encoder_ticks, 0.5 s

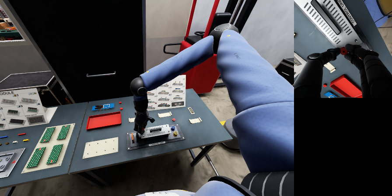R joints 101 26 -118 128 -66 -7 52, 546 -72 103, 1 -1 -100, -73 69 -1, 10, tips 0 -17 177, 15 15 177, -15 15 177. Torso joints 807. Base. Head -12 43. Camera 140 -22 778, 71 -14 -69, -20 -98 0
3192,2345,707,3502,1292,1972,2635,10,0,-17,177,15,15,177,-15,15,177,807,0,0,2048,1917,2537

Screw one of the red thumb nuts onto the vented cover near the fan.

3169,2354,737,3505,1262,1968,3266,0,0,-3,170,15,9,175,-15,7,174,807,0,0,2048,1915,2537
